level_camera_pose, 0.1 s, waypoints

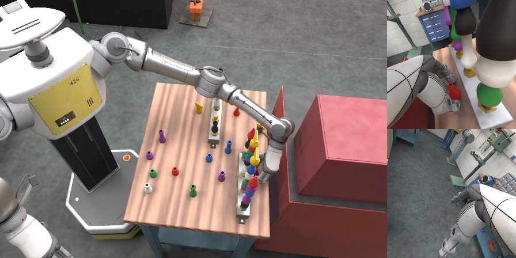R -351 820 171, 0 100 0, 73 0 -69, 104, tips 9 -10 133, 25 112 135, 7 113 135, -11 113 131. L 268 1170 553, -34 94 0, 3 1 100, 41, tips 14 -22 134, 26 -79 135, 6 -80 135, -11 -44 71. Base. Camera 1196, 0 83 55, 100 0 0
R412705293500600500573500431104t500500500i500500500m500500500r500500500 L567792388466594500503501600041t500500500i500500500m500500500r500500500 B500500500

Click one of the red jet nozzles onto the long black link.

L567794388467594501502500600035t501495500i500504500m500505500
